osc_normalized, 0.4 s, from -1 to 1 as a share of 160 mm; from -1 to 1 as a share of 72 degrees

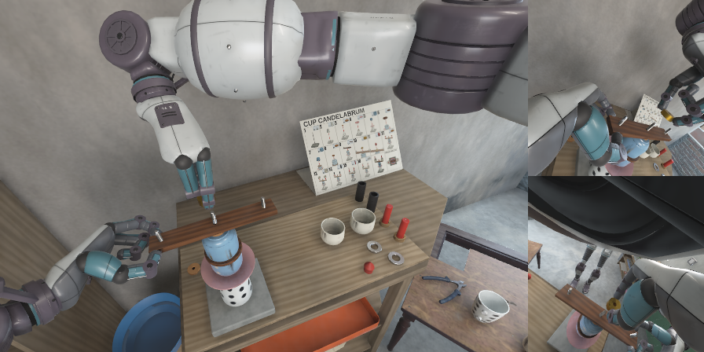R 716 66 387, -1 0 -100, -98 19 1, 13, tips 22 35 153, 23 81 154, 9 56 79. L 748 166 290, -25 -89 -37, -96 27 0, 20, tips 25 -30 133, 26 -85 135, 9 -56 79. Camera 374 142 652, 69 -41 -59, -57 -81 -10

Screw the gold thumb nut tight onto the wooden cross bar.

[0.005, 0.000, -0.085, 0.003, 0.003, 0.005, 1.00, 0.000, 0.000, 0.000, 0.000, 0.000, 0.000, 0.000, 0.000, 0.000, 0.001, -0.001, 0.000, 0.000, 0.000, 0.000, 0.93, 0.000, 0.000, 0.000, 0.000, 0.000, 0.000, 0.000, 0.000, 0.000]
